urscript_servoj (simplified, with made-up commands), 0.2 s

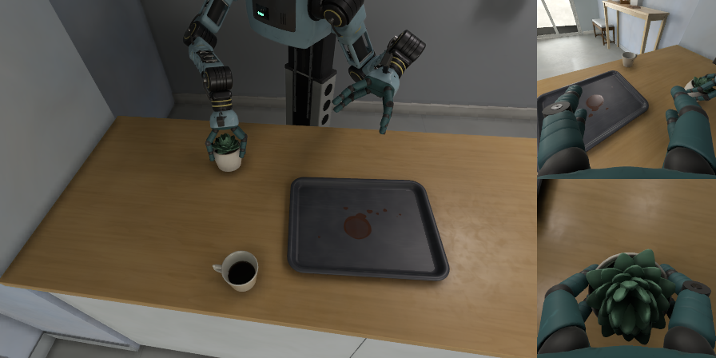R joints 59 -7 -71 68 42 -69 110, 520 175 55, 33 36 -87, 74 -67 0, 74, tips 19 -40 131, 19 49 132, -19 52 131, -19 -44 131. L joints -28 5 78 144 -99 78 -117, 305 473 223, 92 3 -40, 6 -100 5, 112, tips 19 66 131, 19 -66 131, -19 -66 131, -19 66 131. Torso joints 784. Camera 889 745 716, -44 -47 -77, -69 73 -5
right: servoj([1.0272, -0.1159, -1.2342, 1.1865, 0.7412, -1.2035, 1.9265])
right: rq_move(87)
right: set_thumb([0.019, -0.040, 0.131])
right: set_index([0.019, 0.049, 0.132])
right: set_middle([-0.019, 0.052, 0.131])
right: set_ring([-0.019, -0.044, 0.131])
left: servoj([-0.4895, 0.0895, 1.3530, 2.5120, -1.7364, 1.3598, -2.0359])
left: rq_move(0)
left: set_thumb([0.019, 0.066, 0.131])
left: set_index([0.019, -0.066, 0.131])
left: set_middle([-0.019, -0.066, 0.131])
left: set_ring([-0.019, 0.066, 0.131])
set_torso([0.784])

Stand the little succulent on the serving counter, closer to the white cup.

right: servoj([1.0224, -0.1130, -1.2392, 1.1908, 0.7338, -1.1978, 1.9298])
right: rq_move(73)
right: set_thumb([0.019, -0.044, 0.131])
right: set_index([0.019, 0.053, 0.132])
right: set_middle([-0.019, 0.056, 0.131])
right: set_ring([-0.019, -0.048, 0.131])
left: servoj([-0.4898, 0.0894, 1.3554, 2.5128, -1.7343, 1.3608, -2.0356])
